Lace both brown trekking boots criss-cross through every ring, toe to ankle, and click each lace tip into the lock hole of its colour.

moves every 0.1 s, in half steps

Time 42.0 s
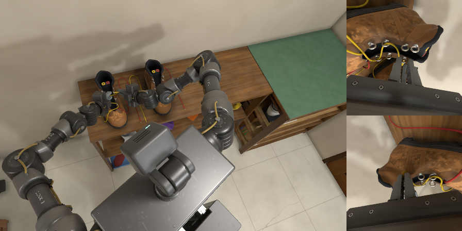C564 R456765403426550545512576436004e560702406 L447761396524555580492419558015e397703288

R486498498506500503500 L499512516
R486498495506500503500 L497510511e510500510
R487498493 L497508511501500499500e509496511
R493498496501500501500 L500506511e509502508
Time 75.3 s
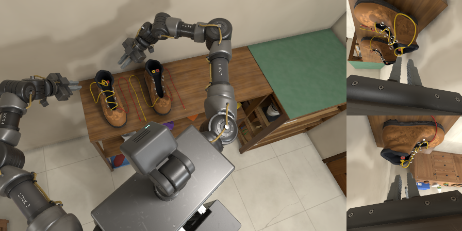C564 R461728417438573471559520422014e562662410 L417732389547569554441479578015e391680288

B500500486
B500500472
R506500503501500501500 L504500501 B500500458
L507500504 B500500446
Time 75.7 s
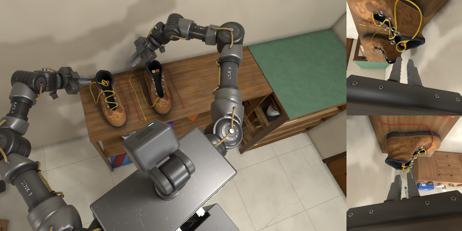C564 R477728422435573478552520417014e573662406 L430732398553569550449479583015e393680298

B500500437
L504498501 B500500432
R501498498 B500500430
B500500430
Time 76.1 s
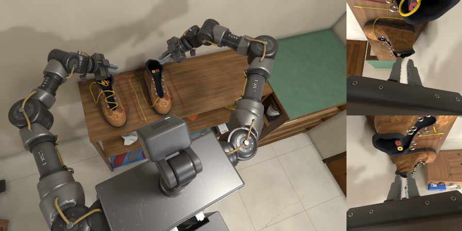C564 R513728428432573492533521408014e603662393 L462732415561569537467479592015e404680324

B500500432
B500500438
B500500448
R498500499 B500500460
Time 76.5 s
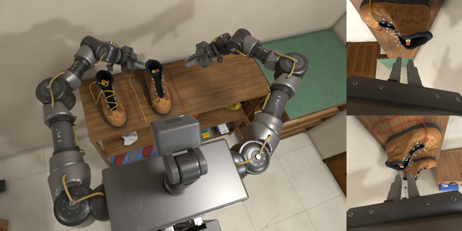C564 R543728427431572504516521403014e627662375 L491732423567570526484479597015e419679345

B500500473
L492500498 B500500487
R492498500 L492500498
hold
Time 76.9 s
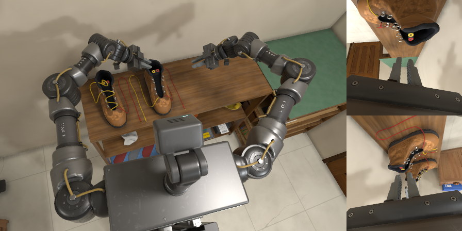C564 R548728426432573506513521403014e632662369 L496732423568569524487479597015e423680350

hold
hold
hold
R464504497500498500500 L499514479502514509506
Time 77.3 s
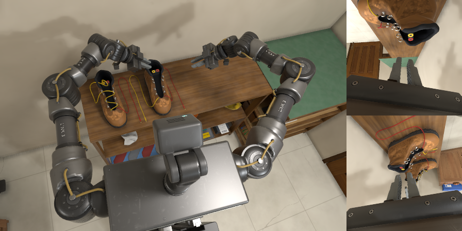C564 R548728426432573506513521403014e632662370 L496732423568570523488479597015e423680349

R423508496499496498500 L494530459506526518500
R404510495499494498500 L491538453507532522500
R406510496499494498500 L487538452507532522500
R409510494499496498500 L493536451507532522500
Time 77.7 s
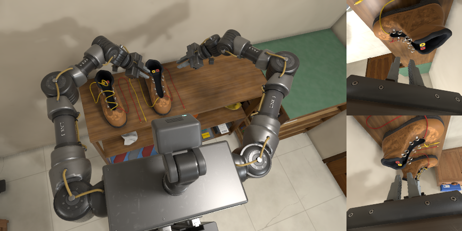C564 R530730425432574503517519403014e620663377 L494739414561578513511475596021e423677350

R411510495499496498500e427500529 L495536452506532524500
R411510495499494498500e425498527 L495534452506532524500
R411508495498494500500e424500523 L491534453505530522500
R409510494499496498500e423506520 L491536453505530522500
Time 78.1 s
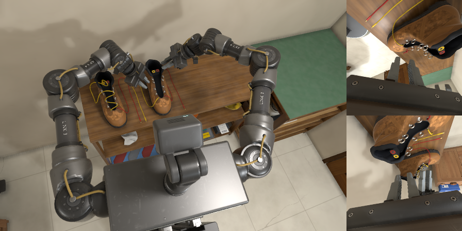C564 R511733424433575499521517404014e604663382 L493746404549587504537474589021e424675350

R409510494499496498500e418508517 L491536453505532522500
R409508494499494498500 L493534453507532522500
R415510496 L491536454507532522500
R425508496500496500500 L487538460505530522500
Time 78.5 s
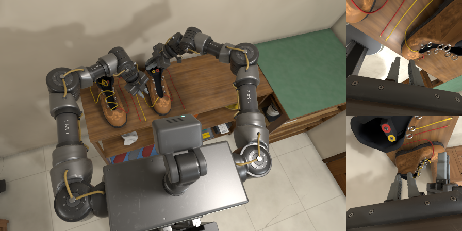C564 R490735423435576495525516404014e585665385 L491755393533594498563479574021e426673351

R435506496500496500500 L482540465503526519500
R441504496500496498500 L481540467506526518500
R443506496499498498500 L481540467506526518500
R443506496498498500500 L481540467504526517500
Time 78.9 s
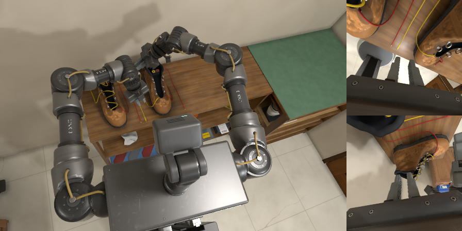C564 R479736422436576493528515405014e571667385 L487763387521598497577485562021e429674351

R443506496500496500500 L481542469504526517500
R443506498500496498500 L481542469505526520500
R445506497 L482544471505524520500
R464504497 L491558485505520514500e531518508
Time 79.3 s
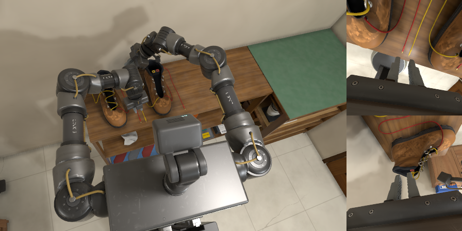C564 R465738422437577491530514406014e556669383 L483774380505600498590496544021e432676352

R488502499500500500500 L501572502504514509500e538534505
L505580514502512509500
L507576514502510509500
L506548510
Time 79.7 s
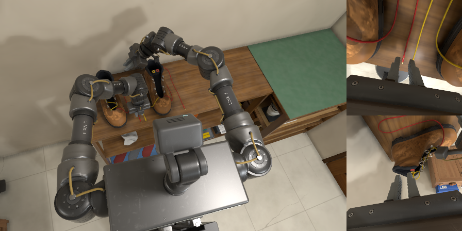C564 R465738422437577491530514406014e554670382 L484790382499600499593501536021e441685353

L501516502
hold
R499498498
L500504500500500500497
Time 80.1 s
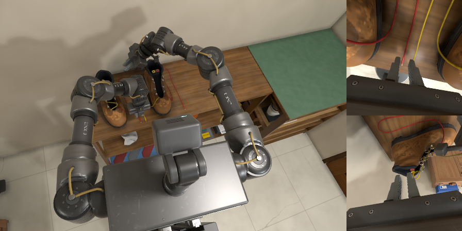C564 R465738421437577491530514406014e554670382 L484790382500600500593500536021e443687353

L498526500
L497548497500498500500
L497542497
L498524500
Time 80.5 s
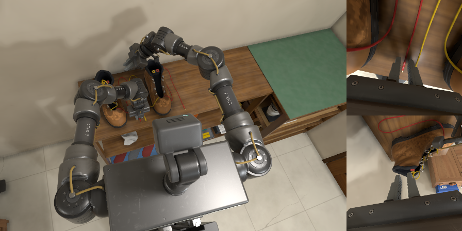C564 R465738422437577491530514406014e555669382 L483798382499600500593501537018e444692352

L500510500
L502506500
hold
L500500500
L500500500500500500483
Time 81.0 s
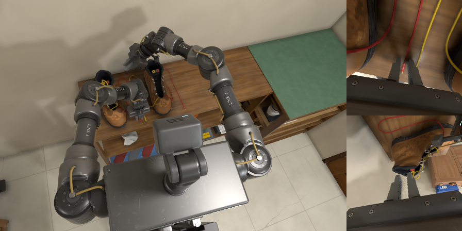C564 R465738422437577491530514406014e554669382 L483799382499600500593501537018e444693352

hold
hold
hold
hold
hold
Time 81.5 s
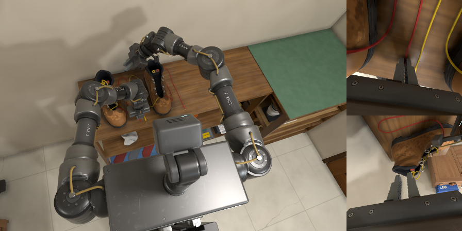C564 R465738422437577491530514406014e554669382 L483799382499600500593501537004e444693352

L499478498
L497456497500498500500
L489440495500486500500
L480438489500472500500
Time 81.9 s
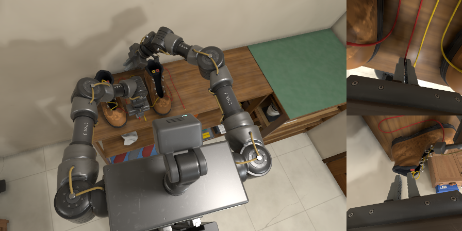C564 R465738422437577491530514406014e554669382 L483793382499600500592500539004e441688353

L476434488500466500500
L472438487498464500500
L468456488498464500500
L462470487500462500500
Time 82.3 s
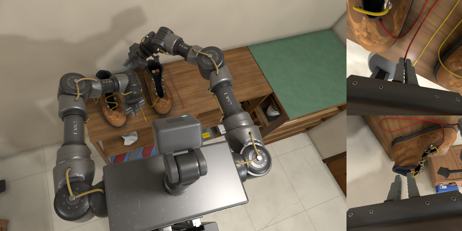C564 R465738422437577491530514406014e554669382 L476779379500600500578500563004e430681352

L460480486500462500500e457486490
L460482486500462500500
L460482486500462500500
L460482486500460500500
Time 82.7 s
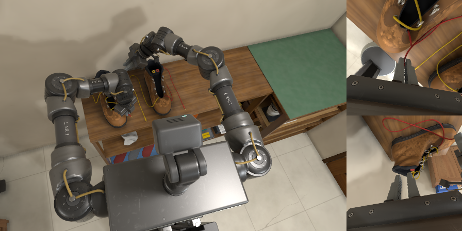C564 R465738422437577491530514406014e555670382 L468775376500600500556500583004e421679349

L460482486498462500500
R500500498 L458482486500462500500
R496506491501498502500 L458486488502462500500
R492512484501498504500 L457490490504462501500
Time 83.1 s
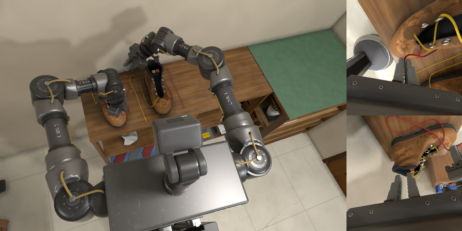C564 R465738421436577491531514406014e555670382 L459771373500600501530499595004e411678345

R493516480502498507500 L455492491506464499500
R491514479502498507500 L455492491508464500500
R491512479502496507500 L455492491506462499500
R491514479503496505500 L455492489506462499500
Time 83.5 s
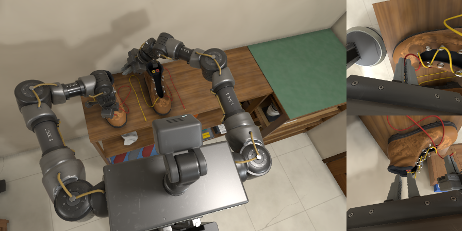C564 R463741416433574491532517407014e558673383 L449770371499600506503494600004e402678339

R493514480503498505500 L455494489506464499500
R489514477502498507500 L455492491508464500500e467490475
R487520470502496509500 L456490504508466502500e474476481
R484526463503494511500e514524501 L461486515508470502500e486470488
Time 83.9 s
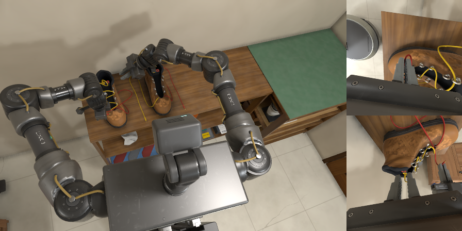C564 R460745411430571491533521408014e561677384 L440768370497599511477489597004e394676334

R483530459503494511500 L462484522509472504500e487478493
R482530454505494514500 L463488524509474504500e487488493
R474540440506492518500 L471504528511484505500e495502497
R467552426507490520500 L482524531514496503500e499516498
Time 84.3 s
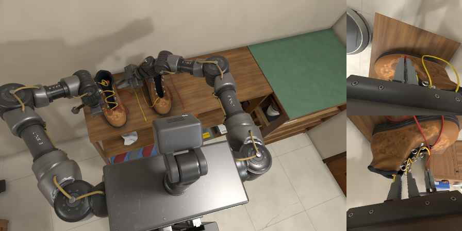C564 R456752401423563490535528410014e564685384 L432766375492598517461481590004e393673332

R465558417509490523500 L495544528515506498500e490540489
R467554424509490523500 L507554520515510491500e481558479
R477548449505494514500 L508542516511508488500e482546479
R487538478 L504522516507504489500
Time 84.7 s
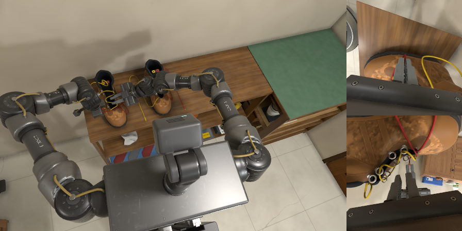C564 R449764386416553488536537415014e564699381 L432776380497597526464475590004e390682330

R491534496 L504510516504504491500
R493532496 L505510514504504493500
R496520499 L504506509503502495500
hold
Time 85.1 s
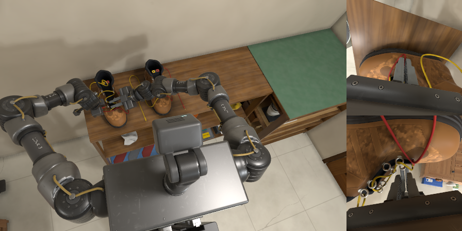C564 R448770385416553488536537414014e561704378 L433778383503596529465474590004e389685328

hold
hold
hold
hold
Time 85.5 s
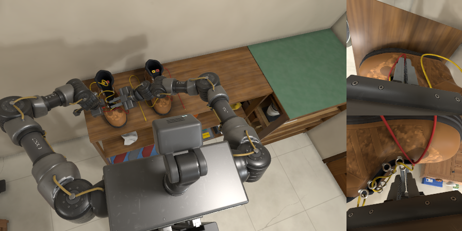C564 R448770385416553488536537415014e561704378 L433778383503596529464474590004e388685328

L503500503
L505498503
L508498502
R500502500 L510500502
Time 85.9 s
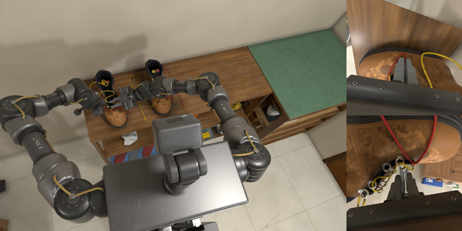C564 R448770385416553488536537415014e561704378 L434778384503596529464474590004e389685328

R498508501500500502500 L512500503
R493516502 L513498505
R493516502 L515498506
R493512502 L515498506
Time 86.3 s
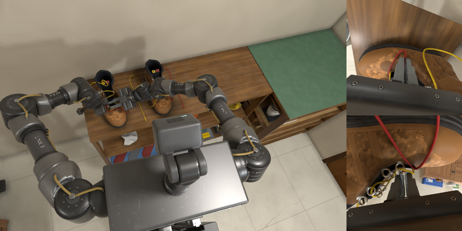C564 R446773386416552487536537414014e559706377 L437778385503596529464474590004e391685330

R495508503 L516498504
R496508501 L514498503
R493510502 L510498502
R491510502
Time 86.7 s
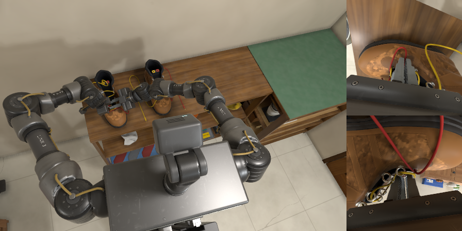C564 R445775386416552487536537414014e557708376 L440777385503596529464474590004e393685332

R494508501
hold
R498502500
R498502500500500500493
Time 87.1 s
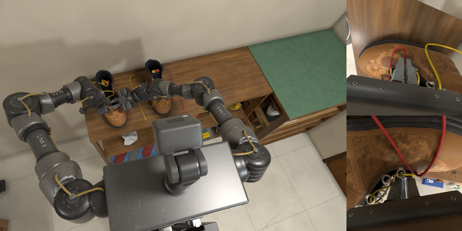C564 R444775386415552487536537414014e556708375 L440777385503596529464474590004e393685332

R498502500500500500493
R498502500500500500494
hold
hold
hold
